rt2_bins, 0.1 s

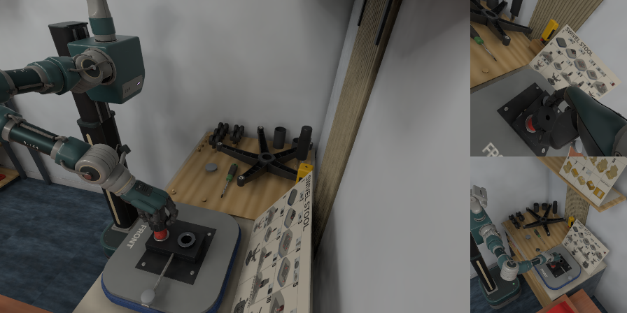R 425 -424 880, 0 0 -100, 97 24 0, 49, tips 15 14 124, 24 79 126, 6 78 126, -10 40 66, -21 39 59. Base. Camera 741 -842 1429, -20 80 -57, 97 25 2

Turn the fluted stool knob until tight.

0 129 128 128 128 128 121 165 128 128 128 128 129 128 128 126 127 128 128 128 128 128 128 128 128 128
